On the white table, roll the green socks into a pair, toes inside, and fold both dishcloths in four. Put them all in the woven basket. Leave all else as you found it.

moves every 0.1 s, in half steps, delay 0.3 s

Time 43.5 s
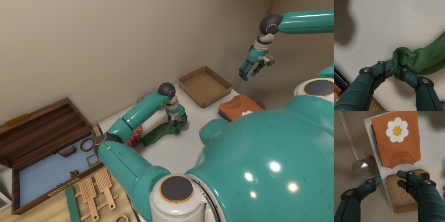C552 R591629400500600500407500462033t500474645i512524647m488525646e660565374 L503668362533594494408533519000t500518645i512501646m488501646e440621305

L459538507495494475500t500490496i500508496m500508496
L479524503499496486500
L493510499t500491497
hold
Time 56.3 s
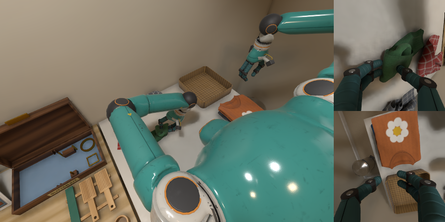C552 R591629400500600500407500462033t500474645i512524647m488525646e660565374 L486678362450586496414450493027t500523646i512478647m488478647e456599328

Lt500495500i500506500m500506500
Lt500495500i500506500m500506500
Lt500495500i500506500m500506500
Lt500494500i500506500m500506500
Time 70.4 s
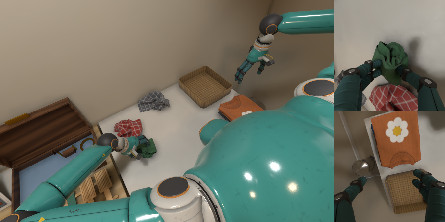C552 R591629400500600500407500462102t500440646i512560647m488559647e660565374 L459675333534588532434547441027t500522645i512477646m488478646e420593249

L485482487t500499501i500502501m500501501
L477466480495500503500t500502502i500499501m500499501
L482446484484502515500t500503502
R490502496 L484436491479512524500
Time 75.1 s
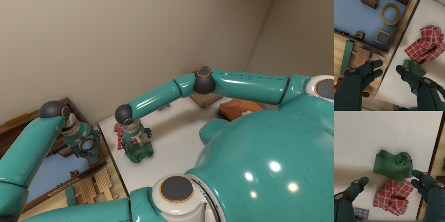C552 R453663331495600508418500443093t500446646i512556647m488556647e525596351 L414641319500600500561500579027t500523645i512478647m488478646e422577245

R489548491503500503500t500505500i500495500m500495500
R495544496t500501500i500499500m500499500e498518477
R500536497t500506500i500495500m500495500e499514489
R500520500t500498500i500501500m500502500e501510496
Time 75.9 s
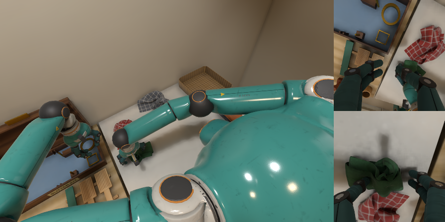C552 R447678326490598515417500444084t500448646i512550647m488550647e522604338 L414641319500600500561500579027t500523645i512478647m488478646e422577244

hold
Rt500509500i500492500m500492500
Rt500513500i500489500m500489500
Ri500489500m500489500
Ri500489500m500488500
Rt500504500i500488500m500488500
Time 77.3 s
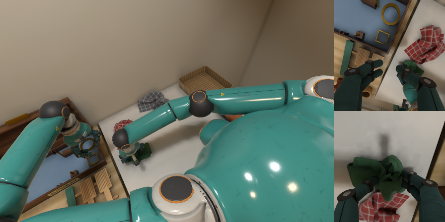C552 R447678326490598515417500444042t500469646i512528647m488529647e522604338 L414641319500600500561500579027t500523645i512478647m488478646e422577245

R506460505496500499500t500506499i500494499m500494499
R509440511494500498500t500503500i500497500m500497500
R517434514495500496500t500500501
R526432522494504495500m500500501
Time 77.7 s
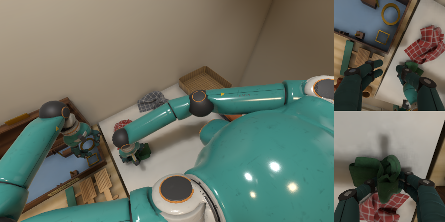C552 R447676326491599514417500444027t500474644i512519645m488519645e522601342 L414641319500600500561500579027t500523645i512478647m488478646e422577245

R535432533491508495500i500500501
R546434542490512494500t500499501e529460576
R555436553490516494500e538462581
R562442559490518494500e547470583 L502502507500510500500
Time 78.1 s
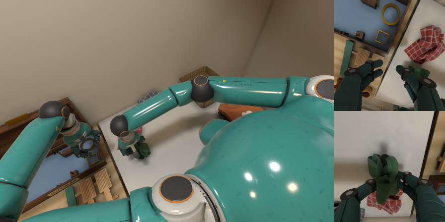C552 R452661330493599510416500445024t500475645i512517645m488517646e525593354 L414641319500600500561500579027t500523645i512478647m488478646e422577244

R566450565488518492500e554478581 L505506515500530500500
R567462572492522493500e559484578 L506508521500550500500
R569474576495526496500e566488573 L507508525500560500500
R571486577497528497500 L508510528500564500500
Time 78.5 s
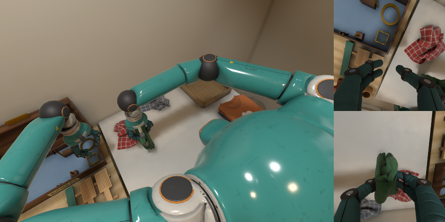C552 R465647341498600503410499456026t500474645i512517646m488518646e536586373 L415641320500600500566500575027t500523645i512478647m488478646e421578246

R571492580500530497500 L508510528500566500500
R570496582501530498500 L509514526500566500500
R568494583500530500500 L509514526500566500500e496508526
R570494584498530499500 L509516526500566500500
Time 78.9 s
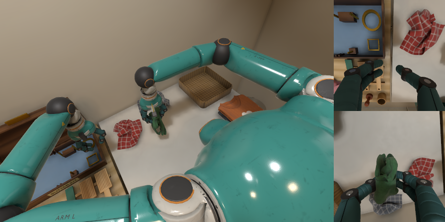C552 R480642358500600500403500474026t500474645i512517646m488518646e552585388 L416643326500600500593500538027t500523645i512478647m488478646e420581252

R571494583500530497500e581490538 L512522526502566501500
R570494582501528498500e582486531 L514528523503566503500
R570494582500528500500 L516534522503564503500
R571496583498530499500 L516538522503564503500
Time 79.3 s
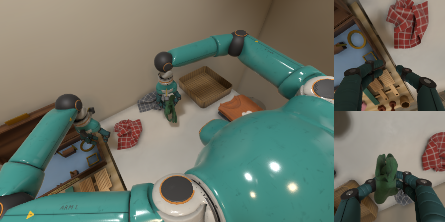C552 R496641376500600500400500497026t500474645i512517646m488518646e570584399 L418646332500600500599500488027t500523645i512478647m488478646e419584257

R568498586500532497500 L519538521503566503500
R566500586501532498500 L519540521505566504500
R564500588501532498500 L516540522505566504500
R563500586501532498500e558492503 L516538519503566503500
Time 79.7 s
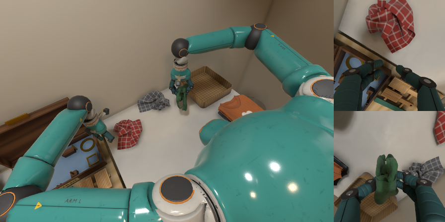C552 R512640395500600499402500520026t500474645i512517646m488518646e588583404 L422654337498600503581503442027t500523645i512478647m488478646e419589261

R562502588500532500500e552492501 L517538520503566503500
R563502589500534500500 L514534520503560503500
R564504588501534498500 L512532516503550503500
R564504588501532498500 L509522511503534503500
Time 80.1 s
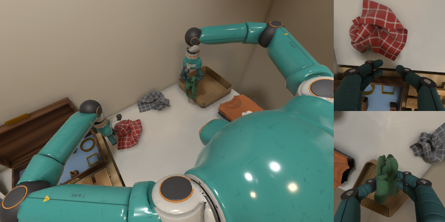C552 R526640414500600500410500544026t500474645i512517646m488518646e601582405 L426663341498600506542507410027t500523645i512478647m488478646e419594264

R563506586501532498500 L505510504
R561512582501534498500 L502502501501504498500
R558520577503534500500 L500500500
R554526568503530500500e511506499
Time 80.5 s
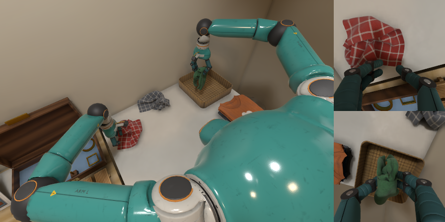C552 R540640434500600499424500565026t500474645i512517646m488518646e609583404 L428668345498600509511509401027t500523645i512478647m488478646e420596266

R551534557500526500500
R535528539500518500500
R515514516
R502502504503502500500
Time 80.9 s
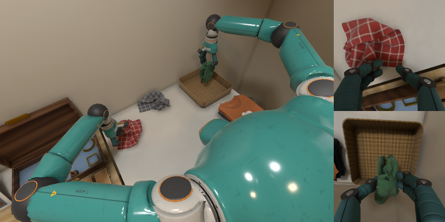C552 R553645450500600500442500582026t500474645i512517646m488518646e611585404 L428669345499600509510509401027t500523645i512478647m488478646e420596266

hold
hold
hold
hold
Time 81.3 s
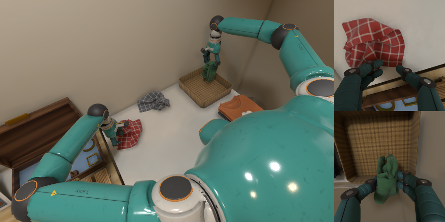C552 R556648453500600500447500585026t500474645i512517646m488518646e612586404 L428668345499600509510509401027t500523645i512478647m488478646e420596266

hold
hold
hold
hold
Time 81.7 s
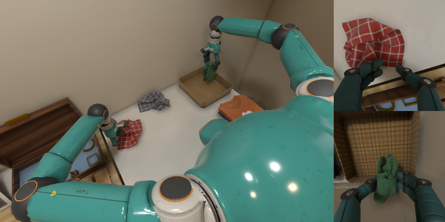C552 R556648453500600500447500585026t500474645i512517646m488518646e612586404 L428669345499600509510509401027t500523645i512478647m488478646e420596266

hold
hold
hold
hold
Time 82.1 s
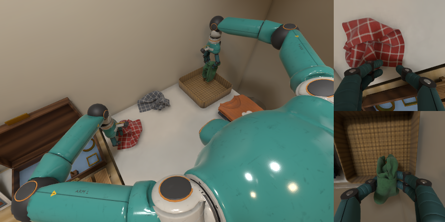C552 R556648453500600500447500585026t500474645i512517646m488518646e612586404 L428669345499600509510509401027t500523645i512478647m488478646e420596266

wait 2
E495500
E476500
E449500
E429500
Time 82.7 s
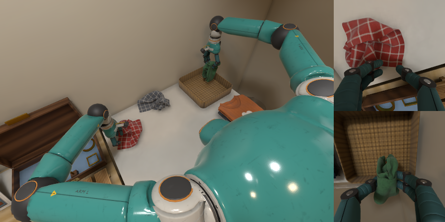C552 R556648453500600500447500585026t500474645i512517646m488518646e612586404 L428669345499600509510509401027t500523645i512478647m488478646e420596266

E428500
E448500
hold
hold
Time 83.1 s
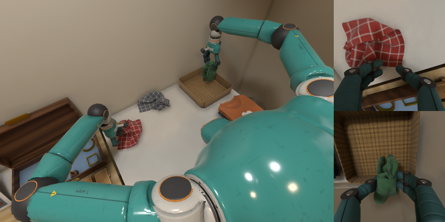C552 R556648453500600500447500585026t500474645i512517646m488518646e612586404 L428669345499600509510509401027t500523645i512478647m488478646e420596266

hold
hold
hold
hold
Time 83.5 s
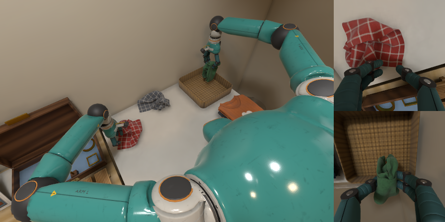C552 R556648453500600500447500585026t500474645i512517646m488518646e612586404 L428669345499600509510509401027t500523645i512478647m488478646e420596266

E502500
E516502
E540506
E562510
E566511
E548508
hold
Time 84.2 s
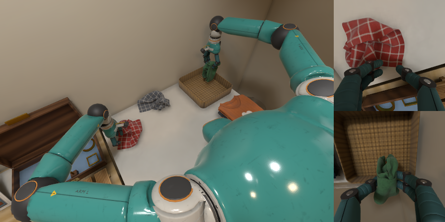C552 R556648453500600500447500585026t500474645i512517646m488518646e612586404 L428669345499600509510509401027t500523645i512478647m488478646e420596266

hold
hold
hold
hold
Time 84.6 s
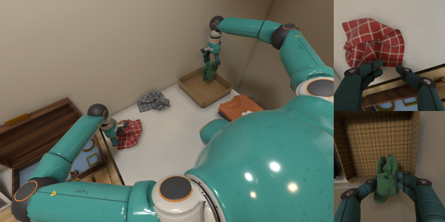C552 R556648453500600500447500585026t500474645i512517646m488518646e612586404 L428669345499600509510509401027t500523645i512478647m488478646e420596266

hold
R483484469500512500500
R467470438500524500500
R456466423500532500500
R451474416500536500500
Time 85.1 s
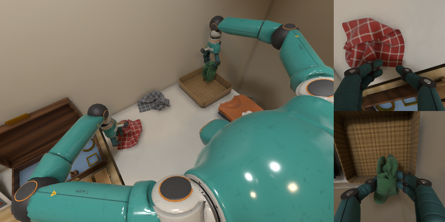C552 R554647451500600500450500587026t500474645i512517646m488518646e613586404 L428669345499600509510509401027t500523645i512478647m488478646e420596266

R445482414500536500500e489484501
R441490413499536502500e478486503 L498498499499496502500
R438496411497536500500 L493478489496480499500
R436498409497536500500 L487458477492462497500
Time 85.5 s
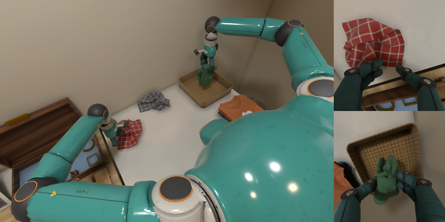C552 R544641433500600501474499597026t500474645i512517646m488518646e613582404 L428669345499600509510509401027t500523645i512478647m488478646e420597266

R435500411500534500500 L485452470490450497500
R435500411500534500500 L483452469490444497500
R435500411499536502500e440496499 L483458469494440498500
R437500412499536502500 L485466468497438498500
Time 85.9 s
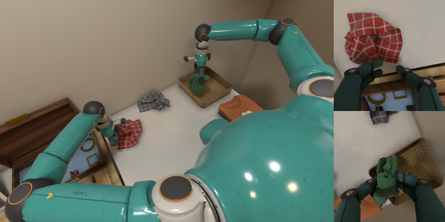C552 R530641413500600500500500600026t500474645i512517646m488518646e604582404 L426661340499600504535504407027t500523645i512478647m488478646e419592264

R436500409500536500500 L487472467498438499500
R436502409500536500500 L489476469498440499500e502474471
R436502409499536502500 L489478469498440499500
R437502412499536502500 L491480470500438500500
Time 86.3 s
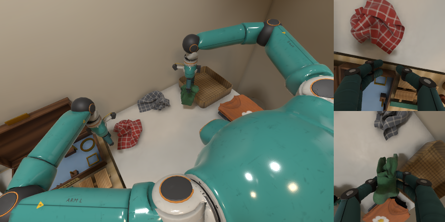C552 R516641393500600500527500596026t500474645i512517646m488518646e589581404 L423653333500600501574501433027t500523645i512478647m488478646e419587258

R435508414500536500500 L491482470499438502500
R433510414500538500500e412498467 L491480473500442500500
R431512416500538500500 L490482474500448500500
R436514419500538500500 L492486478500458500500
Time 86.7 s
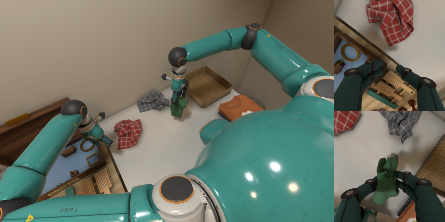C552 R502642373500600500552500585026t500474645i512517646m488518646e571582399 L420649326500600500596500473027t500523645i512478647m488478646e420582252

R450512438499530502500 L496492489500478500500
R466510456499520502500e459458465 L500498497
R474510462500514500500e459388448 L500500500
R475506467500514500500e457366425 L500500500500500500500
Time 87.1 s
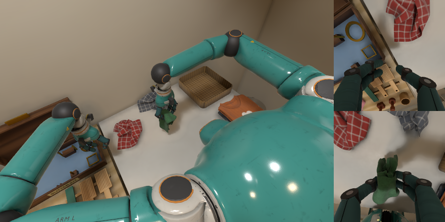C552 R488645357501600500573500568026t500474645i512517646m488518646e554583390 L419646322500600501600500503027t500523645i512478647m488478646e421580247

R472512471499516502500e458402421
R467522464499516502500e452440419
R471538462499514502500e451472426
R484546475499508504500e467494454 L500498500
